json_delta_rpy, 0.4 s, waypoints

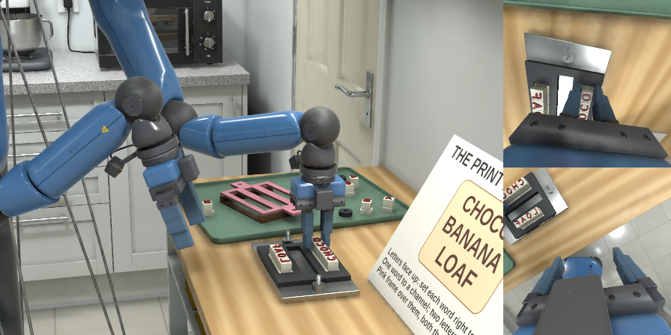R 404 -158 149, 34 6 -94, 17 -99 0, 94. L 556 113 38, 0 0 -100, 87 49 0, 25. Base. Camera 866 -1338 661, -28 91 -31, 96 29 0

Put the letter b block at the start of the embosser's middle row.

{"left": {"position": {"x": 0.3, "y": 0.1, "z": 10.7}, "grip": 0.30}, "base": {"forward": -0.1, "left": -0.1, "turn_left": 0.0}}
